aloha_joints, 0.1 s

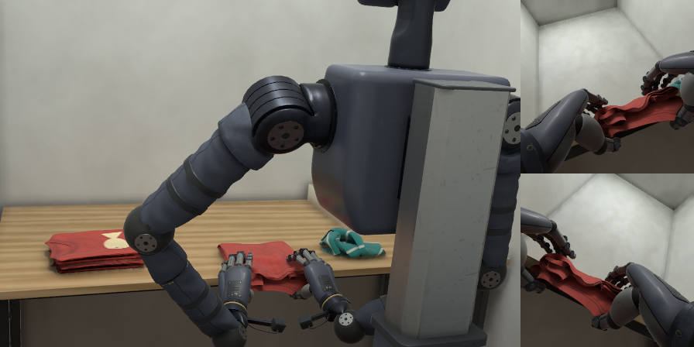R joints 6 13 -75 73 -110 -73 132, 415 22 -2, 92 21 -34, 35 0 94, 71, tips 15 1 124, 21 86 125, 4 87 125, -12 88 122, -27 83 109. L joints 29 38 -110 80 84 90 -25, 415 138 -2, 85 -43 -30, -34 0 -94, 69, tips 15 -10 124, 21 -100 126, 4 -88 125, -12 -92 122, -27 -85 109. Torso joints 731. Base. Camera -906 589 610, 92 -32 -24, -31 -95 7
[0.513, 0.662, -1.924, 1.393, 1.475, 1.566, -0.435, 0.71, 0.015, -0.010, 0.124, 0.021, -0.100, 0.126, 0.004, -0.088, 0.125, -0.012, -0.092, 0.122, -0.027, -0.085, 0.109, 0.104, 0.229, -1.304, 1.269, -1.922, -1.281, 2.301, 0.74, 0.015, 0.001, 0.124, 0.021, 0.086, 0.125, 0.004, 0.087, 0.125, -0.012, 0.088, 0.122, -0.027, 0.083, 0.109, 0.731, 0.000, 0.000, 0.000]

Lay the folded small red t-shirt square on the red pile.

[0.512, 0.666, -1.924, 1.405, 1.472, 1.566, -0.443, 0.66, 0.015, -0.014, 0.124, 0.021, -0.104, 0.124, 0.004, -0.083, 0.125, -0.012, -0.088, 0.122, -0.027, -0.079, 0.109, 0.102, 0.233, -1.304, 1.280, -1.921, -1.279, 2.294, 0.64, 0.015, 0.006, 0.124, 0.021, 0.081, 0.125, 0.004, 0.082, 0.125, -0.012, 0.083, 0.122, -0.027, 0.080, 0.109, 0.731, 0.000, 0.000, -0.001]
